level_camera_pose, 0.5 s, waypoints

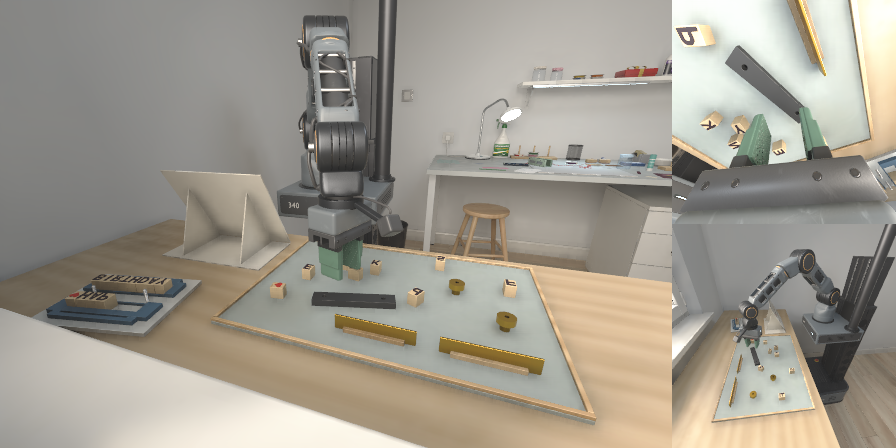R 5 234 468, 0 100 0, -64 0 -77, 38. Base. Camera 312, 0 33 94, 100 1 0
R501558367500600500436500423038 B500500500

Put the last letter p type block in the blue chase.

R528561368500600500427500432038
